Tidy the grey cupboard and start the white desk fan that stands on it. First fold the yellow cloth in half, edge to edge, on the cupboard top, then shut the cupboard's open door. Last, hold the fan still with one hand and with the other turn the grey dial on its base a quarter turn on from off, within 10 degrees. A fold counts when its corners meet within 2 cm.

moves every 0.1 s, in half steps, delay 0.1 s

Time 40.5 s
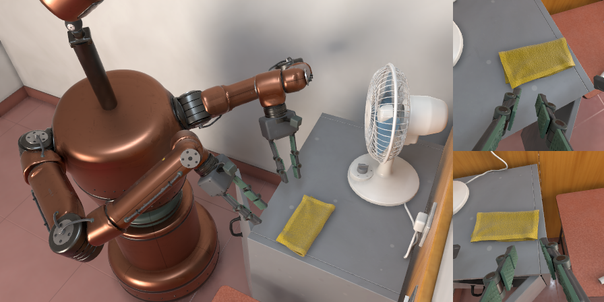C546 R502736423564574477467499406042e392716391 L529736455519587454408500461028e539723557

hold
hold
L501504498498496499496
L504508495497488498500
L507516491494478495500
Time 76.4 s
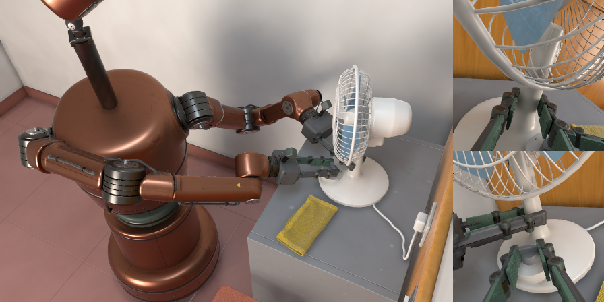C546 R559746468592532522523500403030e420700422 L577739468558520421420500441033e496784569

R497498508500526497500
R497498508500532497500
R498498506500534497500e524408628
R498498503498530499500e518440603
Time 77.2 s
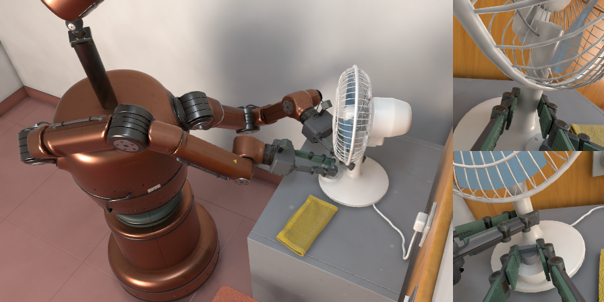C546 R559746469595531497497501400030e425678447 L577739468558519421419500441033e496784569

hold
hold
hold
hold
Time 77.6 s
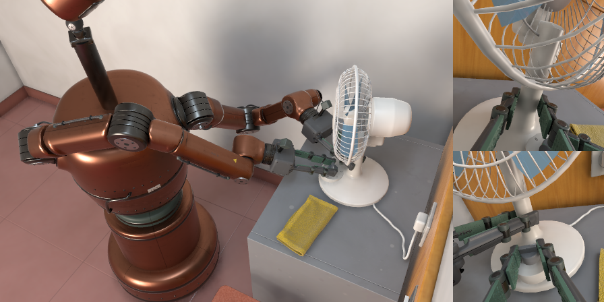C546 R559746469595531497496501400030e425677448 L577739468558520421419500441033e496784569

hold
hold
hold
hold
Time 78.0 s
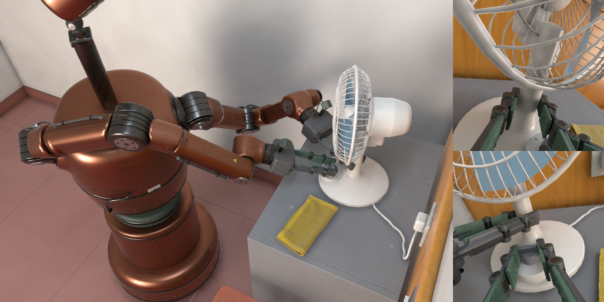C546 R559746469595531497496501400030e425677448 L577739468558520421419500441033e496784569

hold
hold
hold
hold
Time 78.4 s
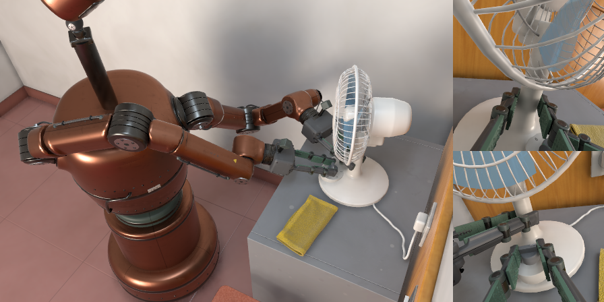C546 R559746469595531497496501400030e425677448 L577739468558520421420500441033e496784569

hold
hold
hold
hold
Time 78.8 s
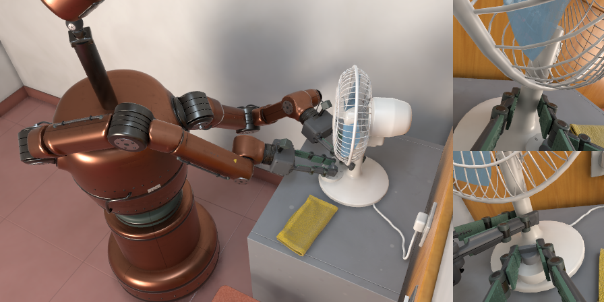C546 R559746469595531497496501400030e425677448 L577739468558520421420500441033e496784569

hold
hold
hold
hold
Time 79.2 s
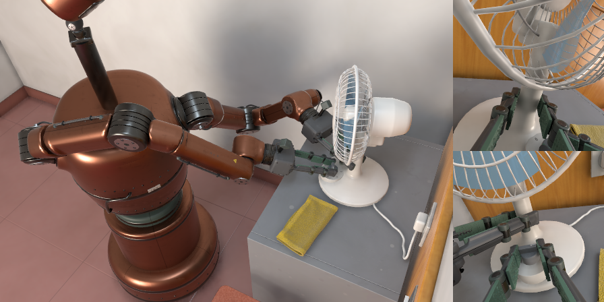C546 R559746469595531497496501400030e425677448 L577739468558520421420500441033e496784569

hold
hold
hold
hold
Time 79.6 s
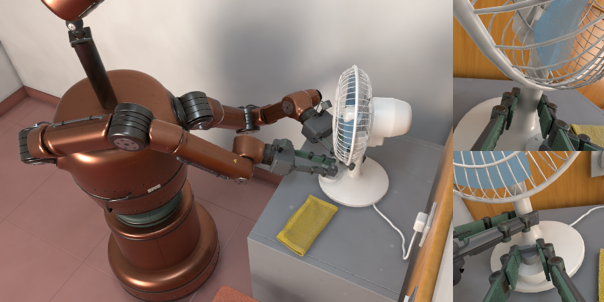C546 R559746469595531497496501400030e425677448 L577739468558520421420500440033e496784569

hold
hold
hold
hold
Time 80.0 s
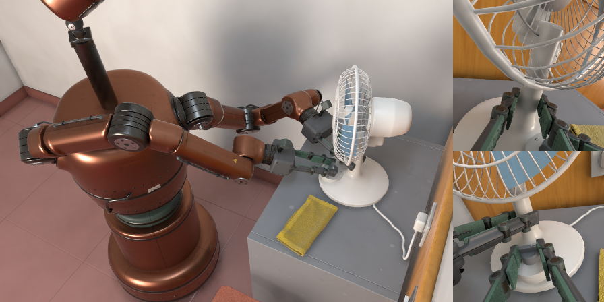C546 R559746469595531497496501400030e425677448 L577739468558520421420500440033e496784569

R497498500497500500513
hold
hold
R499496502500500500500
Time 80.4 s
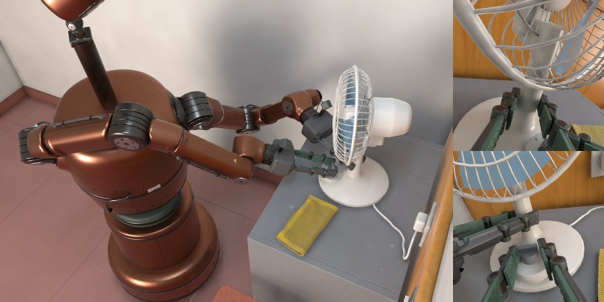C546 R559746468595531496496500400039e425677449 L577739468558520421420500440033e496784569

hold
hold
hold
hold
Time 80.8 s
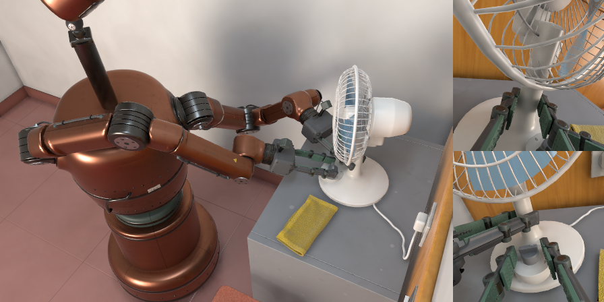C546 R559746469595531496496500400044e425677449 L577739468558520421420500440033e496784569

R493496499e497500490
R482490501500500503500e489488481
R466484501e481476472
R450478502499500507500e470460467
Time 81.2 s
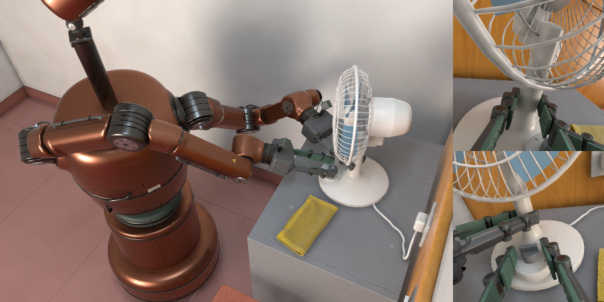C546 R558746469595532496496500400044e425677448 L577739468558520421420500441033e496784569

R433476504500500510500e462446468 L497490500
R414474503500500513500e451436462 L500482500
R398474504500500513500e444430461 L507474501
R392476504500500513500e441436456 L527472501
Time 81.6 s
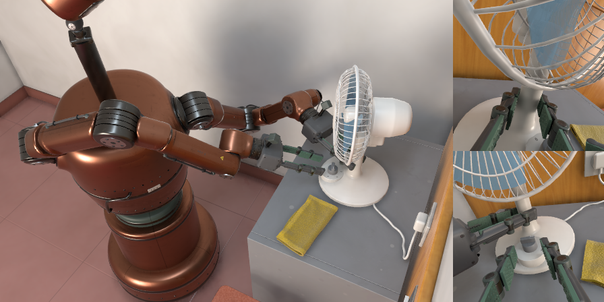C546 R548742469593537496496500400044e420669443 L577739468558520421420500441033e496784569

R399478505500500513500e443448453 L546474500
R421484504e456464463 L562482503
R446490504501500508500e470478474 L571488500
R470494502e483488486 L576490501
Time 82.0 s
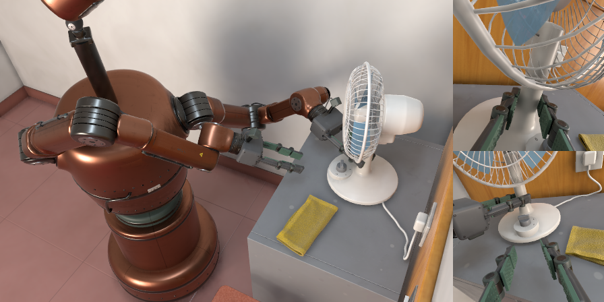C546 R533739469590543496496500400044e411660435 L585737468558520421419500441033e501781568

Re492494494 L573490501
L560492501
L544496502
L524500501
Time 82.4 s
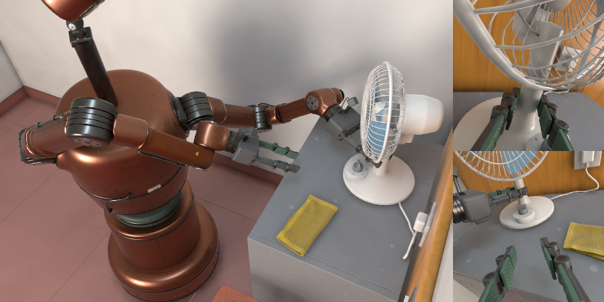C546 R531739470590544497496500400044e409659434 L597737468558520421419500441033e508779565

L507502501
L499500502
L496496502497500498500
R496498502
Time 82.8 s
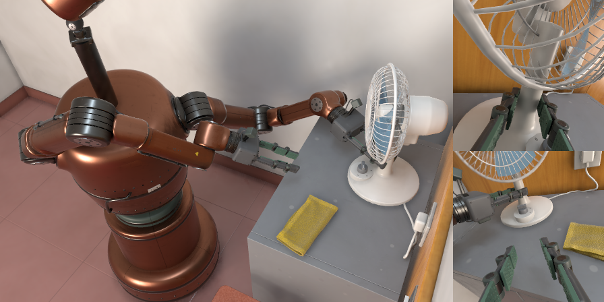C546 R531739470590544497496500400044e409659434 L599739468558519421420500441033e508780563

hold
hold
hold
hold
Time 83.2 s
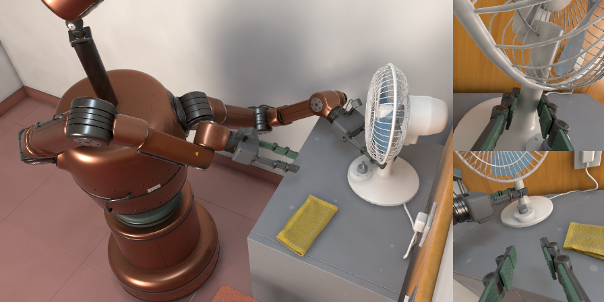C546 R531739470590544497496500400044e409659434 L599739468558519421420500441033e508780563

hold
L497498500500500500525
hold
L497502500
hold
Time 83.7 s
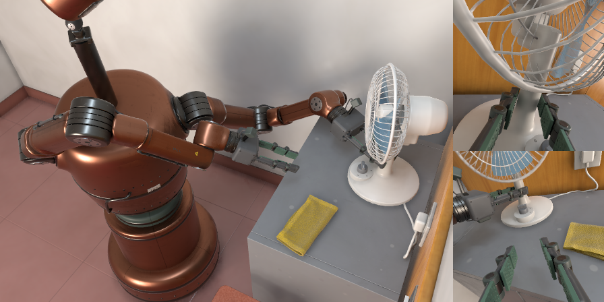C546 R530739470590544497496500400044e409659434 L599738468558519421420500441039e508780563

hold
hold
hold
hold
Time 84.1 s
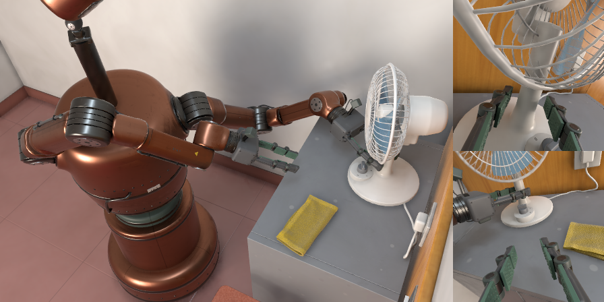C546 R530739470590544497496500400044e409659434 L599739468558519421420500441058e508780563

L494498508502498501500
L484494520503496502500
L473490535508492506500
L464488548511490509500
L453482557513486513500
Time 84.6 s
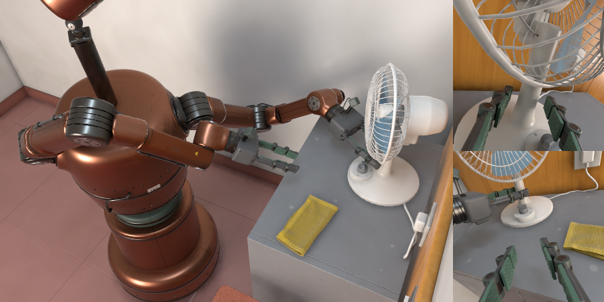C546 R530739470590544497496500400044e409659434 L598739470559521422421500439058e507779566

L443478560514484514500
L432472561516482515500
L425466560519482515500
L427466554517484514500
